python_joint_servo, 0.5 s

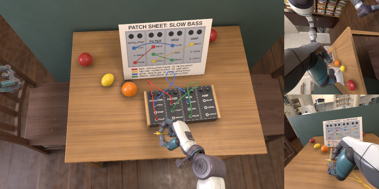R joints -40 72 65 116 122 -44 -1, 534 -469 185, 0 63 -77, 99 8 7, 0, tips 25 45 133, 27 68 136, 8 56 78. L joints 102 68 -68 118 127 -51 -113, 647 152 250, 58 -50 -64, 65 76 0, 12, tips 24 -35 133, 26 -81 135, 9 -55 93. Torso joints 368. Base. Camera 332 -433 1154, 34 7 -94, 19 -98 0
right.servo_j([-0.692, 1.264, 1.139, 2.029, 2.129, -0.761, -0.022])
right.gripper.move(0.000)
right.move_thumb(0.025, 0.045, 0.133)
right.move_index(0.027, 0.068, 0.136)
right.move_middle(0.008, 0.056, 0.078)
left.servo_j([1.783, 1.194, -1.189, 2.062, 2.208, -0.895, -1.971])
left.gripper.move(0.012)
left.move_thumb(0.024, -0.035, 0.133)
left.move_index(0.026, -0.081, 0.135)
left.move_middle(0.009, -0.055, 0.093)
torso.move(0.368)
base.move(0.000, 0.000, 0.000)

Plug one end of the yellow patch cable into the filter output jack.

right.servo_j([-0.585, 1.368, 1.242, 1.963, 2.244, -1.102, -0.225])
right.move_thumb(0.027, 0.066, 0.120)
right.move_index(0.031, 0.047, 0.122)
left.servo_j([1.781, 1.194, -1.190, 2.062, 2.208, -0.894, -1.972])
torso.move(0.370)
